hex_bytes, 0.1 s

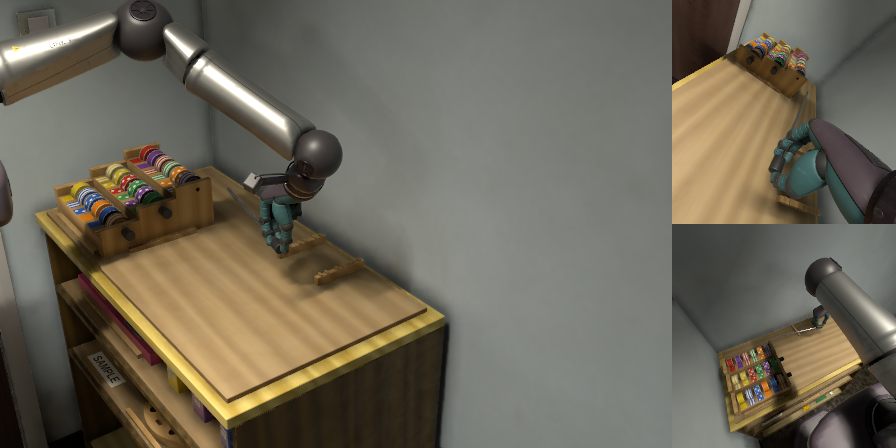R -101 672 1224, -2 100 2, -51 -2 86, 20, tips 15 25 125, 25 61 126, 6 59 126, -10 42 56, -21 39 54. Base. Camera 784, 0 46 89, 100 0 0

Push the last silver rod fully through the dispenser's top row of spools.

7FD80280780281078CF3D800800800800800800800800800800800800800800800800800800
